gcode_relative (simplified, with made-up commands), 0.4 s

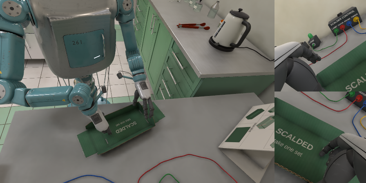R 483 -66 27, -23 33 -92, 96 -6 -26, 46, tips 15 5 121, 17 89 125, 6 44 73. L 524 98 90, 32 -19 -93, -94 3 -33, 96, tips 15 12 123, 21 -101 126, 5 -106 125. Base. Camera 824 -227 695, -50 46 -74, 55 82 14

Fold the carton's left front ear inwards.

T1 G91 G1 X0.0 Y0.0 Z0.0 A0.0 B0.0 C0.0 S45.0
T2 G91 G1 X7.2 Y-3.7 Z-1.9 A0.4 B3.3 C0.0 S96.0
T2 M100 (thumb) -0.3 6.8 -2.8
T2 M100 (index) -0.2 -7.8 -3.3
T2 M100 (middle) 0.0 -6.4 -2.9
